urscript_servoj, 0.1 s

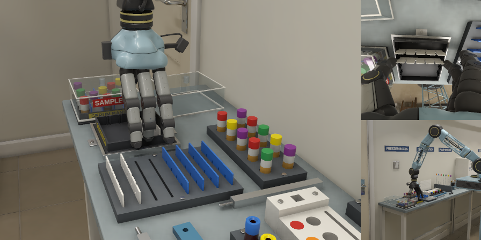R joints -29 48 -15 108 24 28 90, 659 183 47, -2 -1 -100, -5 -100 1, 118, tips 0 -73 176, 30 100 174, 0 68 178, -30 100 174. Torso joints 591. Camera 439 -536 370, 36 84 -41, 92 -39 1
servoj([-0.5068, 0.8386, -0.2674, 1.8790, 0.4168, 0.4961, 1.5737])
rq_move(58)
set_thumb([0.000, -0.073, 0.176])
set_index([0.030, 0.100, 0.174])
set_middle([0.000, 0.068, 0.178])
set_ring([-0.030, 0.100, 0.174])
set_torso([0.591])

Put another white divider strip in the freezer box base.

servoj([-0.5066, 0.8370, -0.2672, 1.8792, 0.4166, 0.4971, 1.5730])
rq_move(56)
set_thumb([0.000, -0.074, 0.176])
set_middle([0.000, 0.069, 0.178])
